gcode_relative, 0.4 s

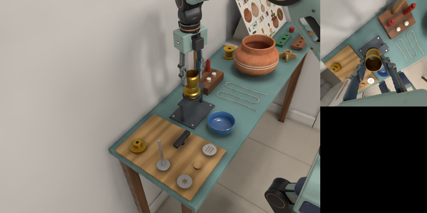R 549 -68 183, 0 0 -100, -34 -94 0, 52. Base. Camera 123 541 724, 52 -52 -67, -77 -63 -11

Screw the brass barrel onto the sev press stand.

G91 G1 X0.0 Y-0.2 Z-0.9 A0.2 B0.0 C2.4 S66.3
